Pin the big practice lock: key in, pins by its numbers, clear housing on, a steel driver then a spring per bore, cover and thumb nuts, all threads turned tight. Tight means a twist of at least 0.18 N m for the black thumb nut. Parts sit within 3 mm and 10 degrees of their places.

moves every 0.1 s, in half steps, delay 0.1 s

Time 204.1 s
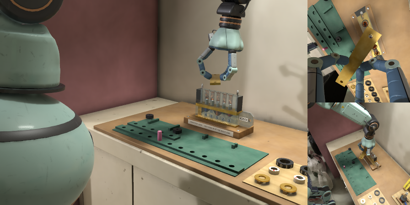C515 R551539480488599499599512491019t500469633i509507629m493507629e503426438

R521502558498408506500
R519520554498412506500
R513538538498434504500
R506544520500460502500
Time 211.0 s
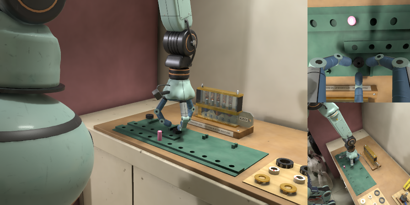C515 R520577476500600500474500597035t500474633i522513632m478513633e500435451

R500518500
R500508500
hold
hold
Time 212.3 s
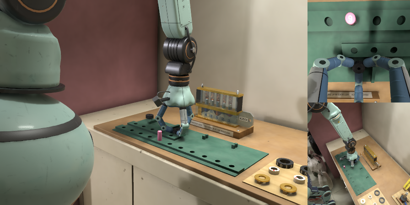C515 R520580476500600500473500596024t500479633i517510633m483510633e501437452

Rt500507495i489494493m511494492
Ri491495494
Rt500506497m509495494
Ri492495495
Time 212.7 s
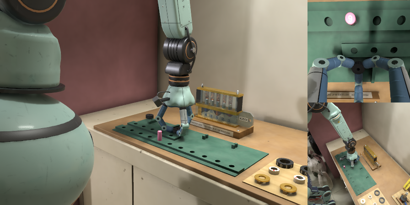C515 R520580476500600500473500596021t500481631i515509631m484509631e501437452

hold
Ri493495496
hold
R500488500
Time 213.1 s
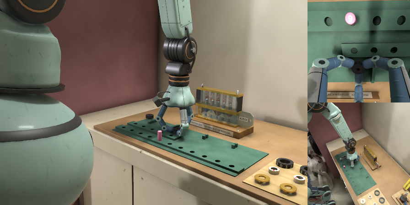C515 R520580476500600500473500596021t500480632i515509631m484509631e501437452

R502468502
R506448508500480500500
R514438516500448500500
R520436524500424500500m508493495
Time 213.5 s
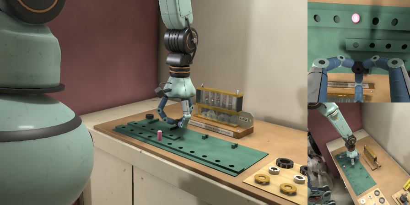C515 R522570478500600500456500590021t500480632i515509631m484509631e497430449

R525438532500412502500
R527442536500410502500
R531446539500410500500
R533448541500410500500
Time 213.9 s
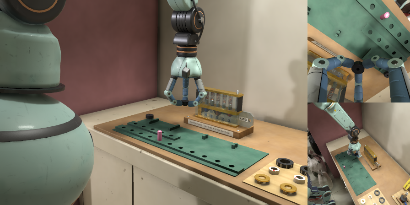C515 R528557485500600500410500544021t500480632i515509631m484508631e495425446

R533452543500410502500
R535454545502410502500
R537456547502410500500
R537464547500414500500
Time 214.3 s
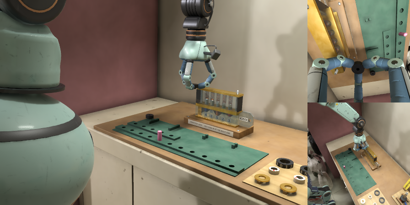C515 R534548494499600500401499486021t500480632i515509631m484508632e494425446

R535472545500422500500
R529486538502442500500
R520502526502472500500
R512510514
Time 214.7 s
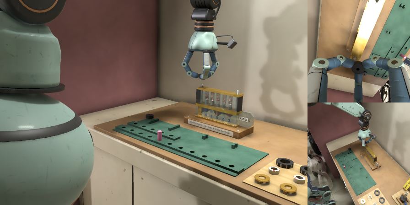C515 R541543503500600500420500440021t500480632i515509631m484508632e496430450

hold
Rt500507496i494494496m508494495
hold
hold
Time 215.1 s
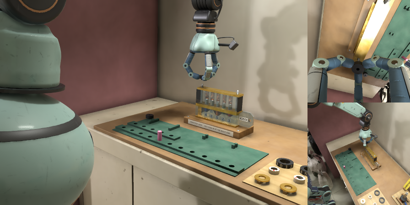C515 R542544504500600500420500440021t500480632i515508631m484508632e497431450

R498506498
R498512498500500498500
R500512500
R500510500
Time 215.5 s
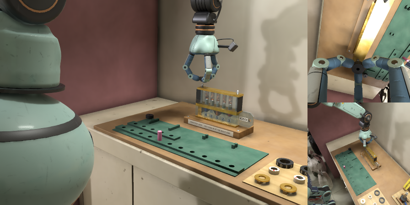C515 R542546504501600500420501440021t500480632i516508631m484508632e497431451

R500510500
R500512498
hold
hold
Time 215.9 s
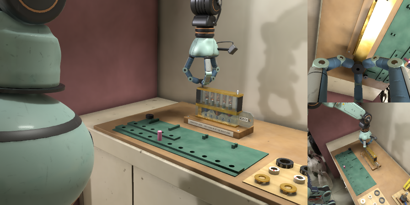C515 R541548503501600500420501440021t500480632i515508631m484508631e497432451

hold
R500504500
R500508500
R500508500
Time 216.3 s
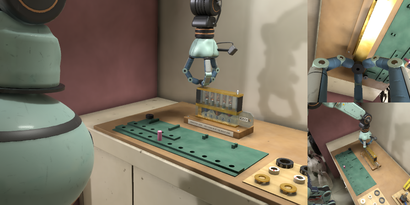C515 R541549503501600500420501440021t500480632i515508631m484508631e498433451

R500506500
hold
hold
R500502500500542500500
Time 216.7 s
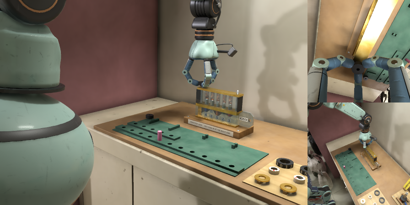C515 R541550504501600500420501440021t500481631i516508631m483508632e498433451

R500502500500586500500
R500502500500604500500
R500502500500604500500m508493494
R500502502500604500500
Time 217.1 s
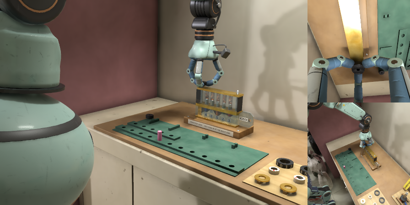C515 R541550504500600500400500505021t500481631i516508631m483508632e498433452

R500502502500606500500
R500502502500606500500
R500502502500604500500
R500502502500604500500
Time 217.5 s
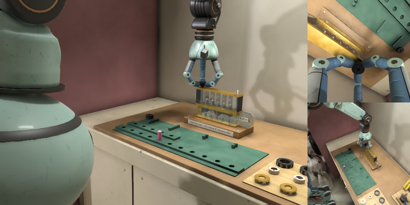C515 R541550504500600500433500574021t500481631i516507631m483507632e498433452

R500502502500604500500
R500502502498604500500
R502502502498604498500
R502502502500604498500
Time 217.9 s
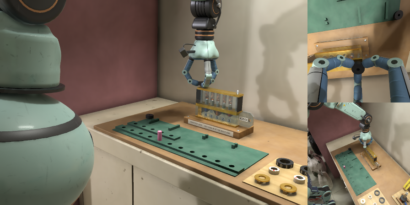C515 R541550504500600499495501600021t500481631i516507631m483507632e498434452

R502502502502604498500
R502502502500606500500
R502502502500606500500
R502502500500604498500
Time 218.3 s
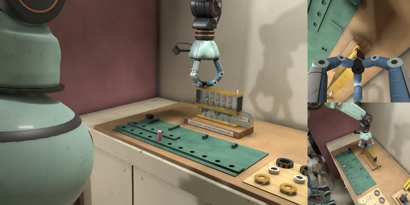C515 R542550504500600500574500567021t500480631i516507631m483507631e498434452

R502502500500604498500
R502502500500604498500
R502502500500604498500
R502502500500604500500
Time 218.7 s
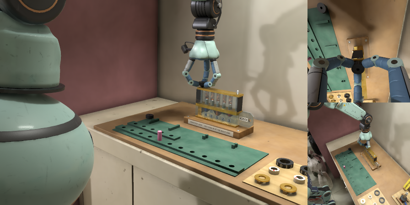C515 R542550504501600500600499496021t500480631i516507631m483507631e498434452

R502502500500606500500
R502502500500606498500
R502502500500604498500
R500502500500606498500
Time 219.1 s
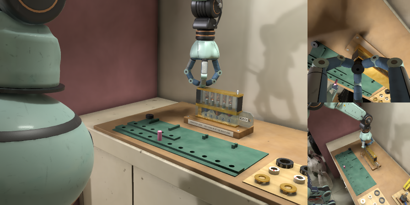C515 R542550504500600500575500434021t500480631i516507631m483507631e498434452

R500502500500604498500
R500502500500604498500
R500502500500606500500
R500502500500604500500
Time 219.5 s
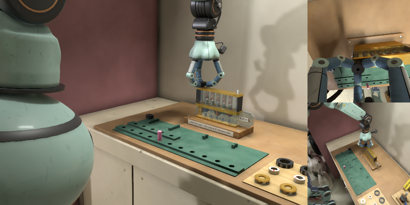C515 R542550503500600500497500400021t500480631i516507631m483507631e498434452

R500502500500598500500
R500502500500562498500
hold
hold
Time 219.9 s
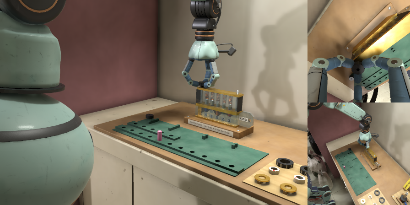C515 R542550503501600500452501412021t500480631i516507631m483507631e498433452

hold
R502502500498494502500t500503498i497498498m505497497
R502502500500490502500t500499500i499500500m501500500
R502502500500484500500t500498500i502501500m498501500
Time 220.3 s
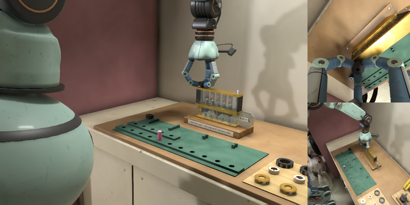C515 R542550503500600500454500411022t500480631i516508631m482507632e498434452

R500502500500474500500t500496500i503501500m497502500
R500502500500440500500i503501500
R500500500500408500500
R500498500500392502500t500500501i502502501m499502501
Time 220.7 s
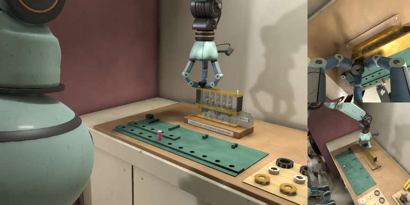C515 R542550503501600500495500400029t500476631i518509631m480509632e498434452

R500500500500390502500t500500501i502502501
R502500500500390502500t500500501i502502501m499502500
R500500500500388500500m500502500
R500500500500390500500
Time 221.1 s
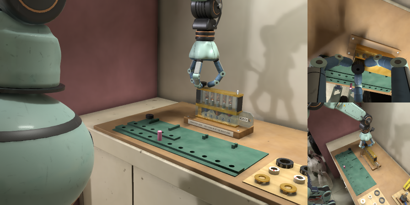C515 R542550503500600500562500422031t500476632i520511632m479511632e498434452

R500500500500390502500
R500500500500390502500
R500500500500390502500i500501500
R500500500500390502500
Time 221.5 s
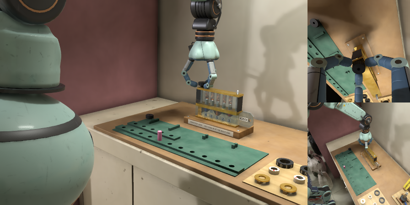C515 R542550503501600500600499492032t500476632i521511632m479512632e498434452

R500500500500390502500
R500500500500390502500
R500500500500388502500
R500500500502388500500
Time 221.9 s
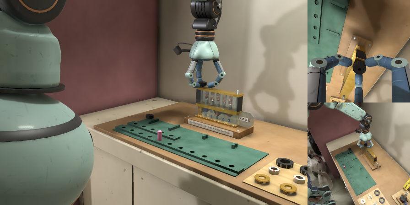C515 R542550503500600500573500568032t500476632i520512632m479512632e498434452

R500500500502390500500
R500500500500390502500
R500500500498390502500
R500500500500390500500
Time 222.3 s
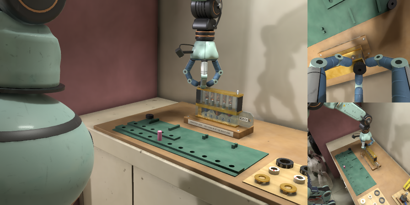C515 R542550503500600500489500599032t500476632i520512632m479512632e498434452

R500500500500390500500
R500500500500388500500
R500500500500388502500
R500500500500390502500
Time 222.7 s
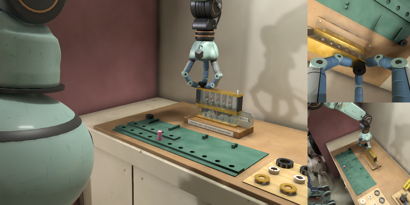C515 R542550503500600500419500559032t500476632i520512632m479512632e498434452

R500500500500390500500
R500500500500390500500
R500500500500390502500
R500500500500390502500
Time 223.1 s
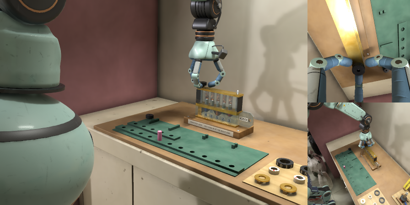C515 R542550503500600500402500482032t500476632i520512632m479512632e498434452

R500500500500396500500
R500500500500436500500
hold
hold
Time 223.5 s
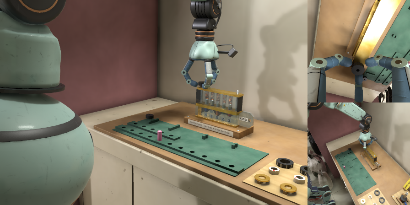C515 R542550503500600499423500437032t500476632i520512632m479512632e498434452

hold
R500500500500504500500t500505500i496498500m504498500
R500500500500510500500
R500500500500516500500i496498500m504498500
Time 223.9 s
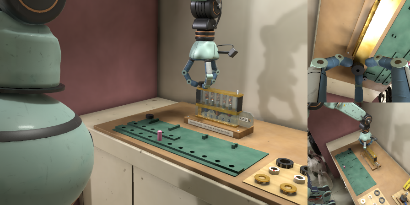C515 R542550503500600499420500439026t500479632i518511632m482511632e498434452

R500500500500526500500t500498500i496497500m499500500
R500500500500558500500t500498500i496497500m499500500
R500500500500592498500i496497500
R500500500500606498500t500502499i498499498m503497498
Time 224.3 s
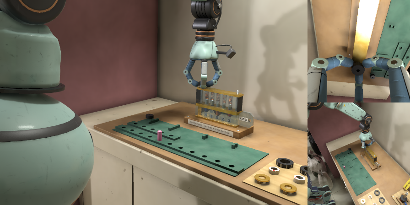C515 R542550503500600500403500478025t500478632i515508633m481512633e498434452

R500500502500610498500t500506498i494498496m508495496
R502500502500610500500t500508496i490496493m512493493
R502500502500610500500m511493493
R502500500500610498500i490496493
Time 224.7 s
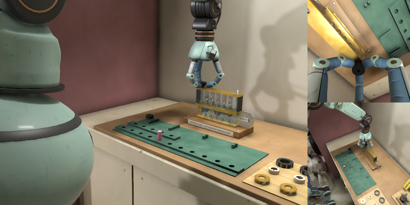C515 R541550503500600500417500556021t500482631i515507632m484511632e498434452

R502498500500610498500
R502498500500612500500i489496493
R504498500500610500500
R504498498500610498500
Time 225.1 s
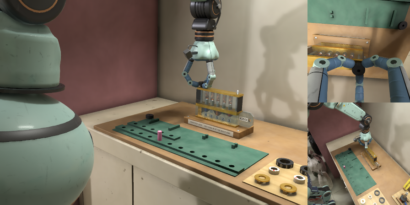C515 R541550504500600500485500599021t500482631i516507632m484512632e498434452

R504498498500612498500
R504498498500612500500
R504498498500610500500
R504498496500612500500
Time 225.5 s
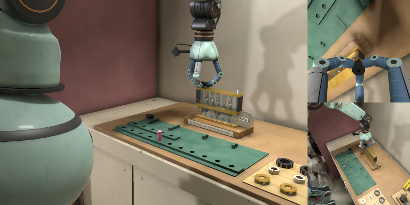C515 R541550504500600500562500578021t500481631i516507632m484511632e498434452

R502498496500610500500
R502498496500610500500i488498493m508492494
R502498496500610498500
R502498494500612498500
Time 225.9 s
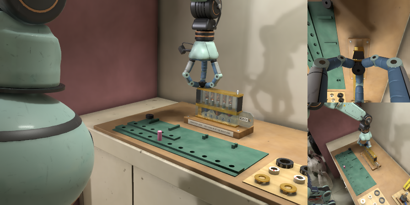C515 R542550504500600500600500508021t500481631i516507632m484511632e498434452

R502498494500612500500
R500498494500612500500
R500498496500610500500
R500498496500610498500
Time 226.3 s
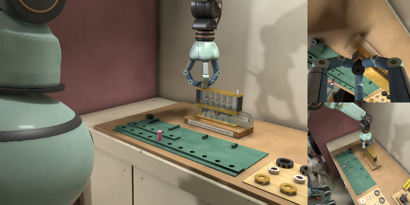C515 R542550504500600500573500431021t500481631i515507632m484510632e498434452

R498498496498610498500
R498498496498610500500
R498498496500610500500
R498498498500612498500
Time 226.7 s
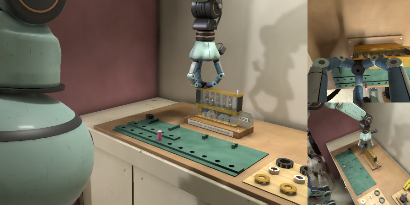C515 R542550504500600500499500400021t500481631i515507632m484510632e498434452

R498498498500602498500
R498498498500564500500
hold
hold
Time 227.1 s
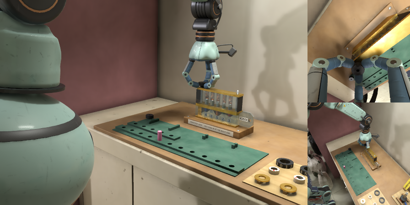C515 R542550503500600500451500413021t500481631i515507631m483510632e498434452

hold
R500498500500496500500t500503498i495499497m505497497
R500498500500490500500t500501500i499500500m501500500
R498498500500484500500t500498500i502501500m498501500
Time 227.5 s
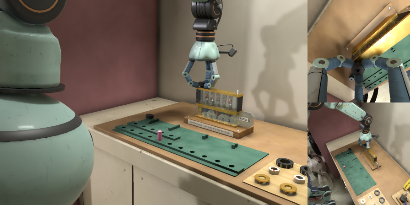C515 R542550503500600500454500411022t500480631i515507632m483510633e498434452

R498498500500474500500t500496500i503502500m497502500
R500498500500442500500
R500500500500408500500m499501500
R500500500500394500500t500500501i502502500
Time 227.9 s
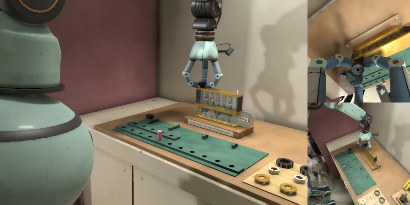C515 R542550503500600500495500400029t500476631i518509632m480512633e498434452

R500500500500390500500i502502500
R500500500500390502500
R500500500500390502500
R500500500500388502500i501501501
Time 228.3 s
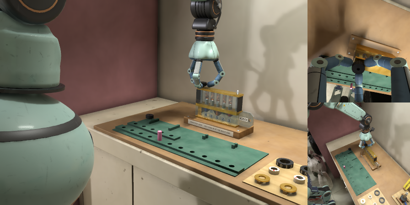C515 R542550503500600500569500428030t500477632i520511632m480512633e498434452

R500500500500388500500
R500500500500390500500m499500500
R500500500500390502500
R500500500500390502500
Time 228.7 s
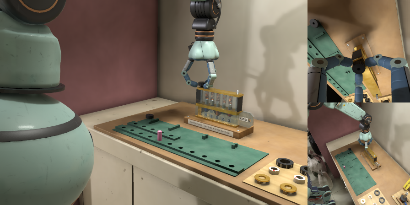C515 R542550503501600500600499502031t500477633i520511633m480512633e498434452

R502500500500390502500
R500500500500392502500
R500500500500388502500
R500500500500390502500
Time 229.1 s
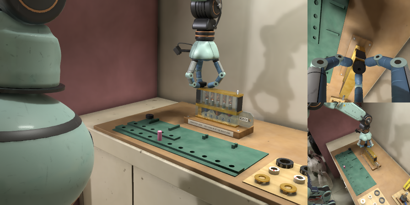C515 R542550503500600500566500575031t500477633i520511633m479512633e498434452

R500500500500390500500
R500500500500388500500
R500500500500390502500
R500500500500390502500
